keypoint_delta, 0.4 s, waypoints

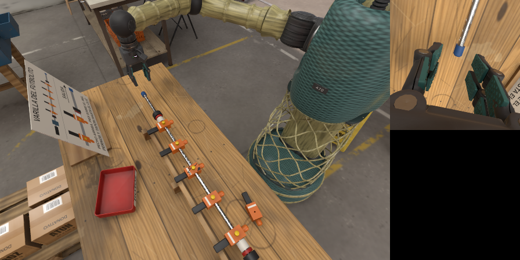R -265 560 728, 1 100 0, -85 1 -52, 50. Base. Camera 734, -4 79 61, 100 4 0

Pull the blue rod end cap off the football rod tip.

R492502505495500497502499502 B500500500
